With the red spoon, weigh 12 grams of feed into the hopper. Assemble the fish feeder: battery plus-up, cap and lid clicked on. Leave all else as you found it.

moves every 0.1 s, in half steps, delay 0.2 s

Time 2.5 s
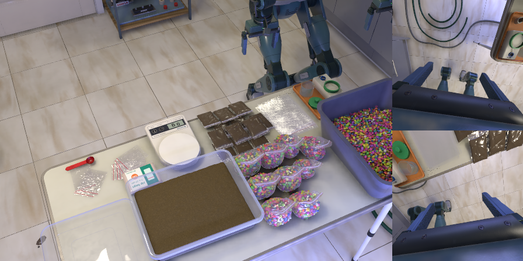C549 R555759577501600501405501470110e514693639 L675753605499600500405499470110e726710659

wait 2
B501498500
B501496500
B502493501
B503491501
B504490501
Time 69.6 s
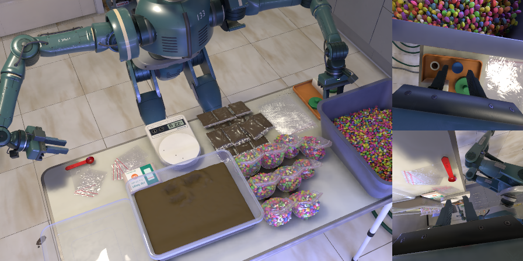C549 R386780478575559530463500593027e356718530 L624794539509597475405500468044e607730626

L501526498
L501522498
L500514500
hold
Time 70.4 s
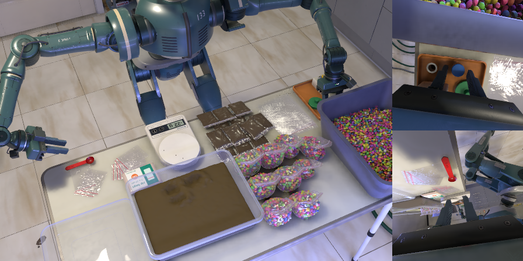C549 R386780478575559530463500593027e356718530 L624799539509597476405500468043e607731625

hold
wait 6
L500498500
L500488500
L501472498
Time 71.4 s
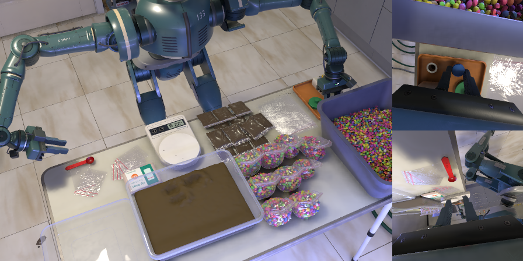C549 R386780478575559530463500593027e356718530 L624799539509597475405500468028e607731625

L501448498
L500428500
L500418507
L498420519500498500500
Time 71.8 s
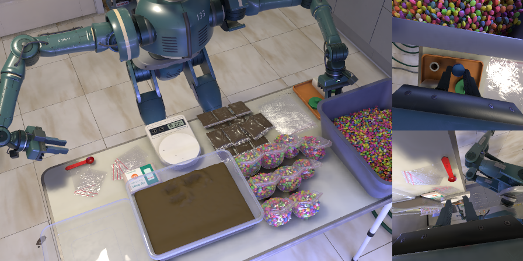C549 R386780478575559530463500593027e356718530 L624793539509597476405500468028e607730626

L497440543500492500500
L495464566500490500500
L494486586502488501500
Re500500500 L493496598500486503500e460510585
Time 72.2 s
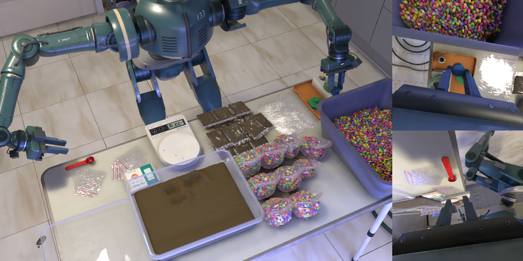C549 R386780478575559530463500593027e356718530 L624777543509597476406500465028e605729631

L493506598500484500500
L492514592500486500500
L494524574502492501500
L497532550502496501500
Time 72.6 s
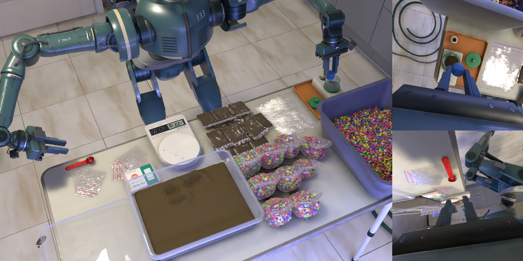C549 R386780478575559530463500593027e356718530 L623776563512596476410500456028e597730649

L499532524
L498528509
L500518500
hold
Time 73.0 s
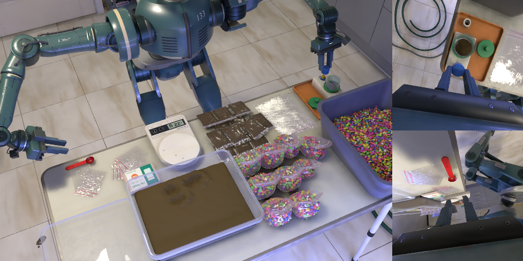C549 R386780478575559530463500593027e356718530 L622781575512597478412500452028e590730658

L500502500
L500500500
hold
hold
L500502500e498506503
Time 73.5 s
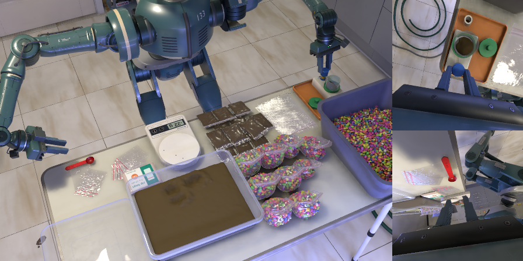C549 R386780478575559530463500593027e356718530 L622784575512597478412500452028e590730658

L501506498e500508500
L501508498502500501500
L501510498506500505500
L501510498512500507500
L501510498515500507500
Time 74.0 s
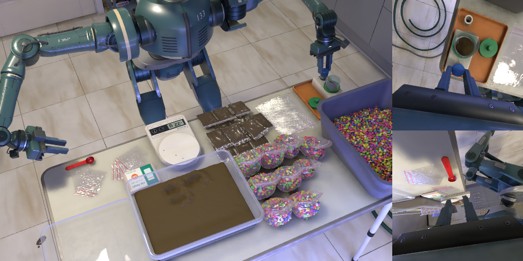C549 R386780478575559530463500593027e356718530 L622785575512597478412500452028e590731658

L501508498515500507500
L501508498511500506500
L501508498506500505500
L500506500
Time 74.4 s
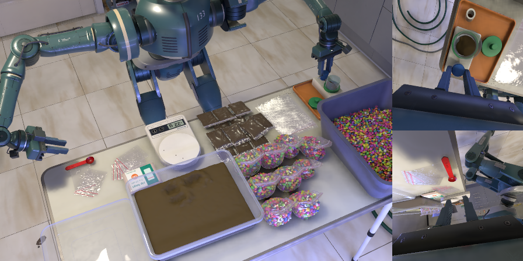C549 R386780478575559530463500593027e356718530 L622787575508599486412500452028e594730653

L500504500
L499504502
L498504503498500499500
L499502504491500496500
